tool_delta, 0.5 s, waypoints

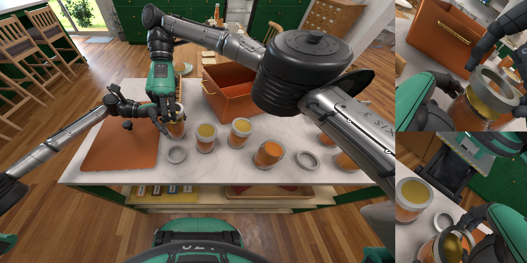R -80 288 313, 0 100 0, 0 0 -100, 63, tips 15 6 124, 24 85 125, 6 84 125, -10 42 56, -22 42 51. L -85 362 316, 72 34 -60, -64 0 -77, 78, tips 16 0 125, 24 -93 125, 7 -93 126, -10 -40 66, -21 -39 60. Base. Head 0 43. Camera 417, 0 79 61, 100 0 0

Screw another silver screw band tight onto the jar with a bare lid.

R500500500500500500485t501515500i499493500m500493499r500500500l501499500 L500500507500500500484t499493500i500510500m500509500r500500500l500500500
